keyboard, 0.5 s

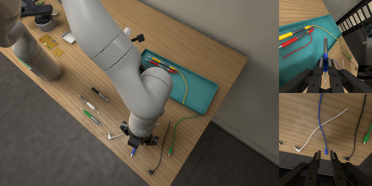R -19 579 73, -11 98 -16, 90 4 -42, 26. L 4 560 354, 68 62 -39, 12 -61 -78, 11. Camera 654, -2 92 40, 100 2 0

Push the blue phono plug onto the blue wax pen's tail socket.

R> a8 f4 s15 k1 q2 l1 L> x11
